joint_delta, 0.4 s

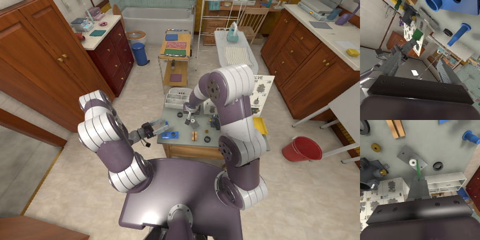R joints -29 39 -3 117 -43 14 68, 468 -5 134, 34 0 -94, -1 100 0, 3. L joints 40 42 48 105 -90 -86 10, 373 160 130, 62 -78 -7, 69 58 -43, 94. Torso joints 731. Base. Camera 12 11 772, 53 6 -85, 12 -99 0

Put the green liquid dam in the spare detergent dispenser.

R509649424257727644261497 L500500500500499500500500 B500500500
